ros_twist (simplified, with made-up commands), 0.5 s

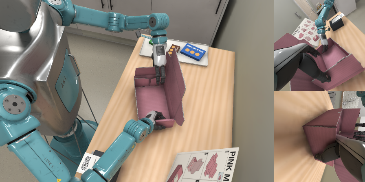R 534 -114 24, 68 -4 -73, -1 100 -5, 3, tips 13 42 124, 20 60 123, 4 60 123. L 509 80 163, 1 -4 -100, -15 99 -4, 84, tips 15 1 125, 21 -96 126, 4 -99 125. Base. Camera 419 -512 848, 0 58 -81, 100 0 0

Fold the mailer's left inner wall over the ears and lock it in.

right_twist: {linear: {x: 0.000, y: 0.000, z: 0.000}, angular: {x: -0.11, y: -0.03, z: -0.01}}
right_gripper: {position: 0.000}
right_thumb: {thumb_x: 0.000, thumb_y: 0.000, thumb_z: 0.000}
right_index: {index_x: 0.000, index_y: 0.000, index_z: 0.000}
right_middle: {middle_x: 0.000, middle_y: 0.000, middle_z: 0.000}
left_twist: {linear: {x: -0.007, y: 0.055, z: 0.028}, angular: {x: 0.00, y: 0.00, z: 0.00}}
left_gripper: {position: 0.062}
left_thumb: {thumb_x: -0.002, thumb_y: 0.008, thumb_z: -0.001}
left_index: {index_x: -0.001, index_y: 0.014, index_z: 0.000}
left_middle: {middle_x: 0.000, middle_y: 0.021, middle_z: -0.001}
cmd_vel: {linear: {x: 0.000, y: 0.000}, angular: {z: 0.000}}
